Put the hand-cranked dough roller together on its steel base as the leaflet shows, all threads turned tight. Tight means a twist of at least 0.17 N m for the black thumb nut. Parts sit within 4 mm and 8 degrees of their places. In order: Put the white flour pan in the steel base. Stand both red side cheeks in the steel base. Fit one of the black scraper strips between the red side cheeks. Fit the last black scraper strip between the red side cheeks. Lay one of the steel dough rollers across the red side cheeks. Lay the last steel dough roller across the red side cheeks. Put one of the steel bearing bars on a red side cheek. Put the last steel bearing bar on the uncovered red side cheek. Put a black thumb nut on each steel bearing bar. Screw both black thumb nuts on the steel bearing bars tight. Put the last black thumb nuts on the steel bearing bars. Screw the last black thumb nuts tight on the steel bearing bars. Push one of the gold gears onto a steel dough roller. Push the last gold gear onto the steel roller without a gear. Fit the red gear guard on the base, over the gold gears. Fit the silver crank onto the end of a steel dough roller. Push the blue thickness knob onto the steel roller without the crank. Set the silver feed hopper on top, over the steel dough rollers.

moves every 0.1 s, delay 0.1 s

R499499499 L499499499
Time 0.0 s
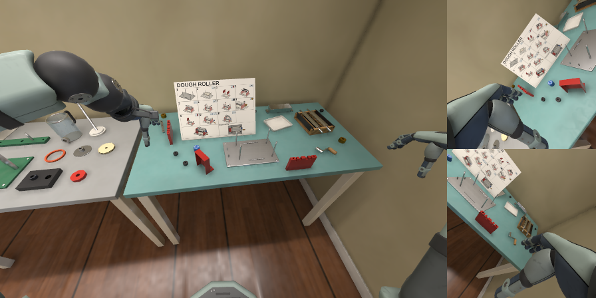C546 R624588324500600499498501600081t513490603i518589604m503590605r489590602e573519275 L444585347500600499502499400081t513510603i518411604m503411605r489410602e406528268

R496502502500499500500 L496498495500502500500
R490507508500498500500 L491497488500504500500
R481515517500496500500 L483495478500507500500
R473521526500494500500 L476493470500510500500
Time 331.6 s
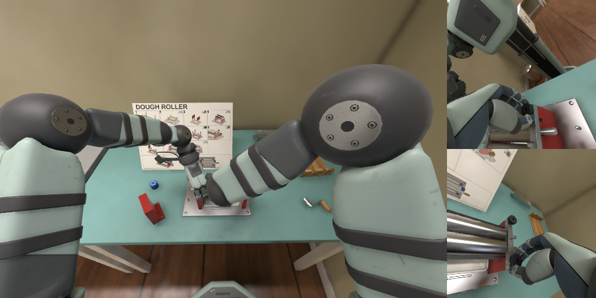C546 R519630322500600499570501572016t510525604i518554606m504553605r492536547e529526282 L477631323502600500452501588014t513473604i520443605m503450605r491464546e441539295

hold
hold
R499498498500499500500t509524490i499486495m500489495 L499498496501516501500
R499498498500496500500t503509498i500495499m500496499 L499498495501530501500
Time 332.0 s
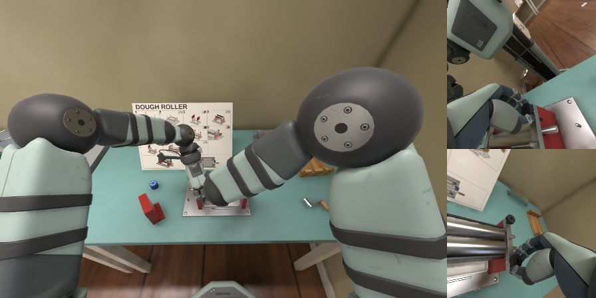C546 R519630322500600499570501571016t510525604i518554606m504553605r492536547e529527282 L477631323502600499456502590014t513473604i520443605m503450605r491464546e444539295

R499498498500489500500t500499500i500501500m500501500 L499498496500525502500
R499498498500481500500
R499498498500471500500i499501500m500501500e522494502 L498498496500502501500t498471486i498520492m501510495
R499498498500462500500t500500499i499501500m500501500
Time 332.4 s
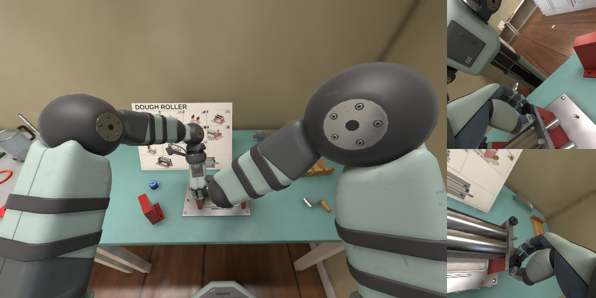C546 R519630322500600499555501584020t510522604i519556606m504554605r492536547e534524281 L477631322502600499482501598014t515474604i519443605m503451604r491464546e451540295

R500499498500455500500t500498500i499503500m500503500
R500499498500452500500t501495500i500505500m500506500r500499502 Lt497470486
R500499498500452500500t502496500i501503499m501506499r500498505
R500499498500454500500t502498501m501502500r500498506
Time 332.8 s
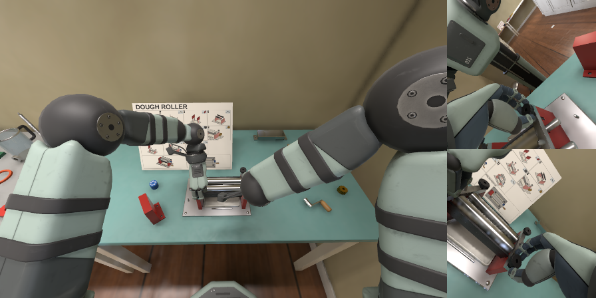C546 R519630323501600498494502600027t510520604i518560606m504559605r492536548e556523283 L477631322502600499482501598014t515474604i521445605m503450605r491464546e451540295

R500500498500454500500t502500500i501499499r500499505e570518502
R499499498501453500500t501501500i501499500r500500504
R498499498501451500500t501501500
R498499499500448500500r500500502
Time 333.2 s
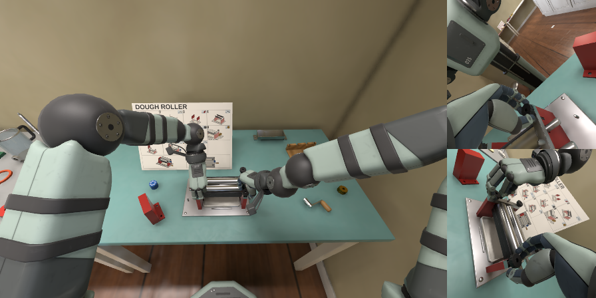C546 R519630322501600499434501575028t512519604i520559605m505560605r492534554e581531283 L477630322502600499482501598014t514474604i521445605m503451605r491464546e451539295

R499499499500454500500
R499498499501474500500 Lt496470486
R498499498501491500500
hold
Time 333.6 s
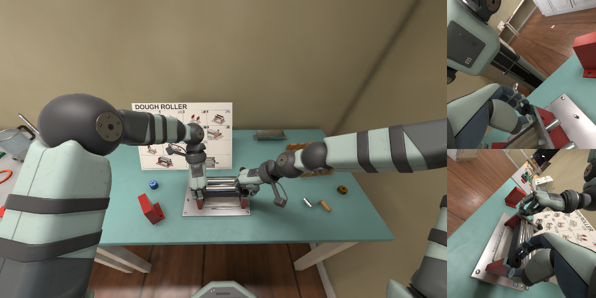C546 R519630322500600499406501534027t512519604i520559605m505559605r492534555e585534284 L477630322502600499482501598014t514474604i521445605m503450605r491464546e451539295

R499499498
hold
hold
R499499498
hold
R499500497
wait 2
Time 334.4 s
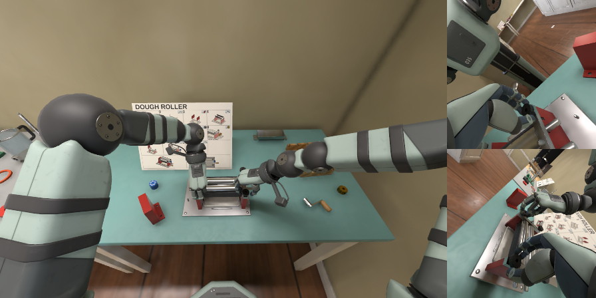C546 R519630322500600500405500533027t512519604i520559605m505559605r492534555e586535284 L477630322502600499482501598014t514474604i521445605m503450605r491464546e451539295

R498499498
hold
Rt500501500m500499500 Lt496473488i497516494m502508496
R498500499500501500500t500504500i500496500m500495500 Lt497488496i498507498m501504498
R498501499500502499500t500505500 Lt500501500i500499500m499500500
R498500499500503499500t500505500i500495500m500495500 Lm499500500
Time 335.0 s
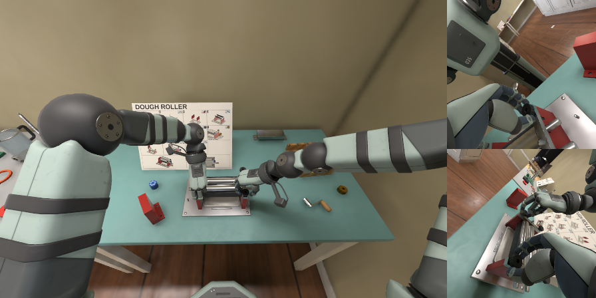C546 R518631322500600499406500533023t513521604i520557605m505557605r492534555e585535285 L477630322502600499482501598016t514476604i521444605m504450605r491464546e451539295

R498499499500504500500t500499500i500495500m500495500 Lm499499500
R499499499500507500500t500499500i500495500m501500500 Lt500499500i500499500m500498500
R499499499500512500500t500502500i500499500m500499500 Lt500501500i500498500m500497500
R500499498500518500500t501514497i499496499m500495498r500500499 Lt499505499i500494500m501492499r500501502
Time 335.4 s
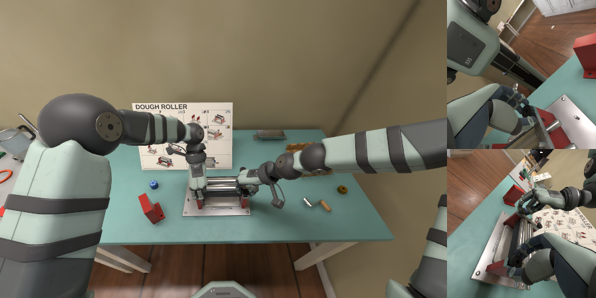C546 R519631323501600499410501544021t512521605i520553606m505555606r492534555e585534285 L477630322501600499482501598021t514478605i521443605m503447605r491464546e451539295

R500499498500524500500t503524492i498491497m499489495r500500497 Lm502491499r500502505
R500499499500529500500t504525491i498489496m500488495 L500500499t499504499i499497500m502493500r501502506
R500499499501533500500t506525490i498488495m500486493 Lt499501500i499500500r501502505
R500498500501525500500t508527489i498487495m499484493r500500498 Li499502501m501500501r501501504
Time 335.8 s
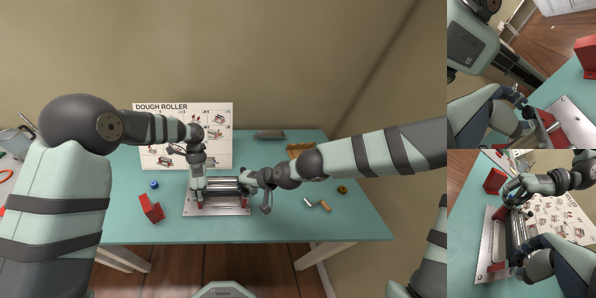C546 R519631323501600499429501571017t508525604i520553605m506555606r492534553e581531285 L477630322501600499482501598032t513483604i521438605m504439605r491466551e451539295

Rt510530487i497486494m498482491r500500498 Li500502500r500500503
R501498500500503500500t510531485i497486494m498481490r500500498 Lt500499500i500501500
Rr500500498
Rt511531486r500500498
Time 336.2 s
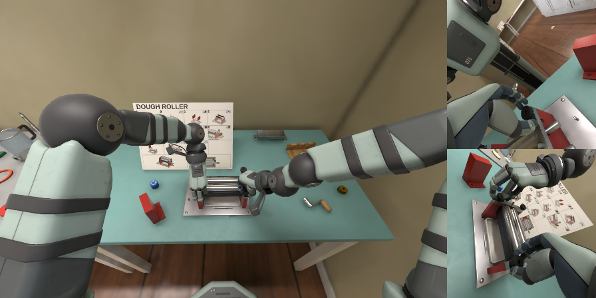C546 R519631322500600499442501581016t509525604i520552605m504555605r492534550e576528285 L477630323501600499482501598030t513482604i520440605m505440605r492466555e452539296

hold
R500498500500501500500i497485494m500482492r500501498
R500498499500513500500
R499498499500528500500
R499498499500526500500
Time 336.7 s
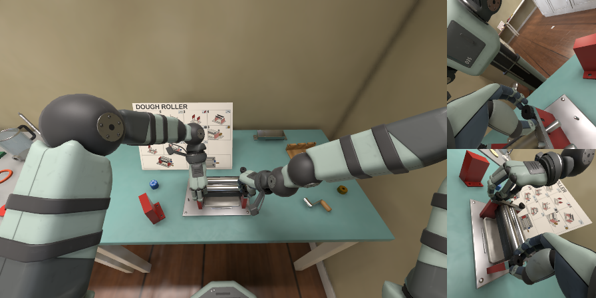C546 R518631322500600499452501588016t509525604i520552605m505555606r492535548e568525284 L477630322501600499482501598030t513482604i520440605m505440605r492466555e451539295

R499498499500513500500m499482491r500501499
Rt513531485
R501498499
hold
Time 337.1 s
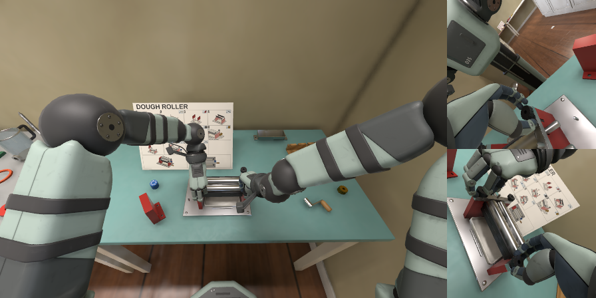C546 R519630323500600499468501595015t507525604i520552605m502554605r492536547e563524284 L477630322501600499482501598030t513482604i520440605m505440605r492466555e452539295

hold
Rt512527488i498487495m503485493
Rt505512497i499495498m501494498
Rt500499500i500501500m499500500
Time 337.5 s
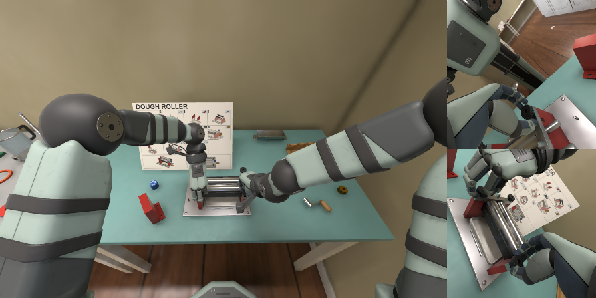C546 R519630323500600499468501595015t508525604i520552605m503554605r492536547e563524284 L477630322501600499482501598030t513482604i520440605m505440605r492466555e452539295

Rm499500500
Rm499500500
Rt501500500i500501500m500501500
Rt501498500i500502500m499502500
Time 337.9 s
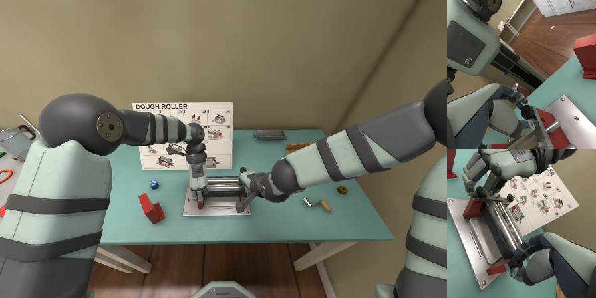C546 R519630323500600499468501595020t507523604i520554605m502556606r492536547e563524284 L477630322501600499482501598030t513482604i520440605m505440605r492466555e452539295

Rt502494500i499506500m500506499r500499502
Rt504494500i499507500m502505499r500499504
Rt504497500i500505500r500498505
Ri500501500m503500500r500499505
